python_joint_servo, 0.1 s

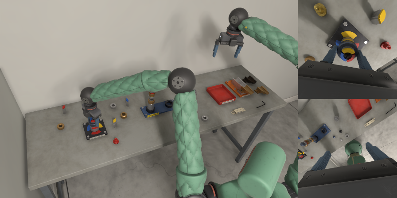R joints 154 9 -127 69 -26 100 -136, 695 31 458, 0 0 -100, 0 -100 0, 110. L joints 146 4 118 103 33 61 -118, 524 751 79, 0 0 -100, -67 -74 0, 60. Torso joints 402. Base. Camera -327 516 1078, 72 -7 -69, -3 -100 7
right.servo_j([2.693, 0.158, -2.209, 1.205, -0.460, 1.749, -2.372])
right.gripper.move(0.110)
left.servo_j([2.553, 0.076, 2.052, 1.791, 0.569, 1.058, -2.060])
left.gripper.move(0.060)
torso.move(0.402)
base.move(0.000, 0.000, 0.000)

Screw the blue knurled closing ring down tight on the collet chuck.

right.servo_j([2.692, 0.160, -2.210, 1.205, -0.460, 1.749, -2.374])
left.servo_j([2.633, 0.118, 2.122, 1.791, 0.453, 1.016, -2.357])
left.gripper.move(0.049)
